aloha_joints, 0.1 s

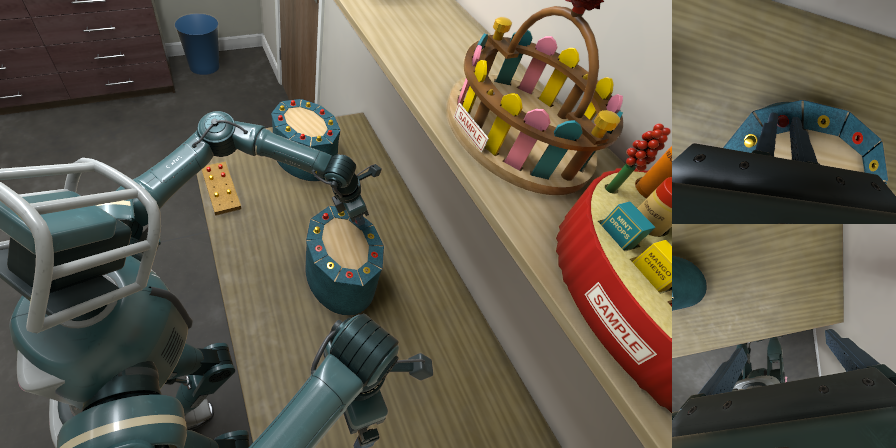R joints -14 140 38 92 -41 100 -151, 385 -288 413, 0 0 -100, 0 -100 0, 110. L joints 107 33 -107 75 -88 71 -137, 625 204 182, 34 1 -94, 0 -100 0, 19. Torso joints 345. Base. Camera 262 -437 1080, 26 56 -79, 94 -33 7
[1.865, 0.569, -1.873, 1.312, -1.535, 1.243, -2.396, 0.17, -0.241, 2.437, 0.658, 1.599, -0.712, 1.747, -2.627, 1.00, 0.345, 0.000, 0.000, 0.000]

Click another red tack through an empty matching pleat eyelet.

[1.864, 0.570, -1.873, 1.314, -1.533, 1.243, -2.395, 0.24, -0.241, 2.437, 0.658, 1.599, -0.712, 1.746, -2.627, 1.00, 0.345, 0.000, 0.000, 0.000]
